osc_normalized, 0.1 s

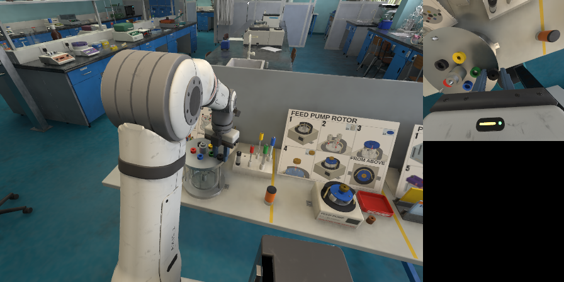R -1 -477 975, 0 0 -100, -92 38 0, 31. Base. Head -80 37. Camera -62 64 1458, 14 -78 -60, -98 -17 0

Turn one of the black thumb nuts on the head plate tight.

[0.000, 0.000, 0.000, 0.000, 0.000, 0.004, 0.75, 0.000, 0.000, 0.000, 0.000, 0.000]
